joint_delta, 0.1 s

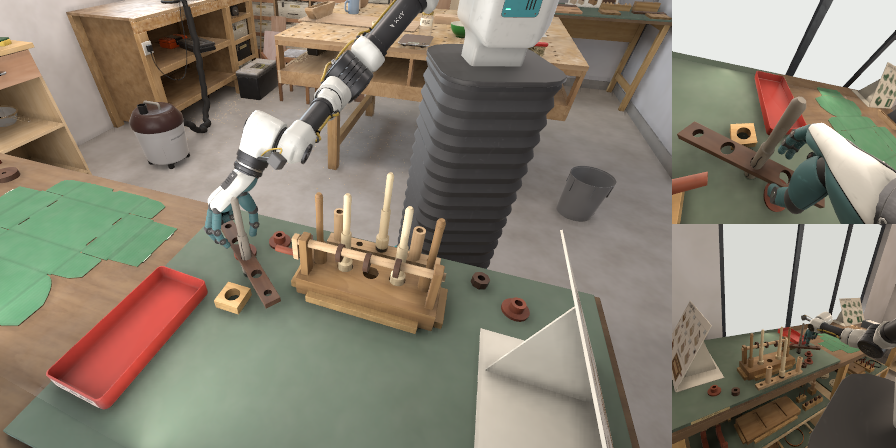R joints 18 42 60 20 -51 50, 476 -639 98, 16 10 -98, 53 -85 0, 44, tips 15 17 124, 24 76 125, 7 77 125, -10 40 66, -22 40 59. Torso joints 447. Base. Camera 1037 -431 607, -76 0 -65, -1 100 1

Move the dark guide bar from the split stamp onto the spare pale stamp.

R521481453494532471499t500500500r500500500l500500500 B500500500
